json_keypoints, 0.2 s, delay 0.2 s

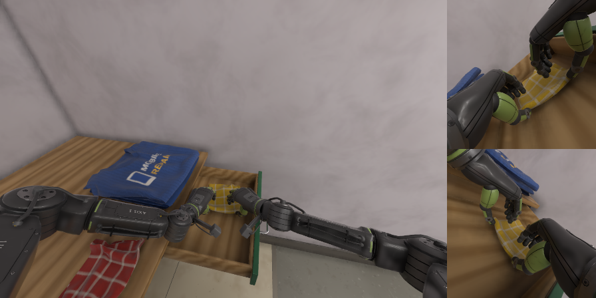R 512 -42 726, 29 25 -92, 77 52 38, 32, tips 15 23 124, 21 70 125, 4 71 125, -12 70 121, -28 73 109. L 528 53 724, 42 -14 -90, -85 30 -44, 33, tips 15 -23 125, 21 -70 125, 4 -71 125, -12 -70 122, -27 -73 110. Base. Head 0 36. Camera 110 0 1296, 81 0 -59, 0 -100 0
{"right": {"points": [477.1, -72.4, 836.4, 491.8, -55.3, 715.7, 531.8, -28.3, 735.7], "thumb": [15.1, 23.1, 124.1], "index": [20.9, 70.0, 125.1], "middle": [4.0, 70.5, 125.0], "ring": [-12.2, 70.4, 121.3], "little": [-27.8, 73.2, 108.9]}, "left": {"points": [478.5, 69.7, 831.9, 506.1, 60.8, 712.5, 550.5, 44.9, 735.6], "thumb": [14.7, -22.9, 124.7], "index": [21.2, -70.3, 125.2], "middle": [3.9, -70.6, 125.5], "ring": [-12.3, -70.4, 122.0], "little": [-27.3, -72.7, 109.6]}, "base": [0.0, 0.0, 0.000], "head": [0.000, 0.628]}

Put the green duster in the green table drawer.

{"right": {"points": [463.9, -71.5, 877.6, 478.7, -54.4, 756.9, 518.5, -27.5, 776.8], "thumb": [14.9, 22.5, 124.3], "index": [20.8, 70.0, 125.2], "middle": [4.1, 70.6, 125.0], "ring": [-12.6, 69.9, 121.7], "little": [-28.2, 73.1, 109.1]}, "left": {"points": [466.3, 74.2, 873.5, 493.9, 65.5, 754.1, 538.2, 49.6, 777.0], "thumb": [14.7, -23.2, 124.7], "index": [21.3, -70.9, 125.1], "middle": [3.9, -70.8, 125.5], "ring": [-12.2, -70.4, 122.0], "little": [-27.3, -72.8, 109.6]}, "base": [-0.2, 0.0, 0.000], "head": [0.000, 0.630]}
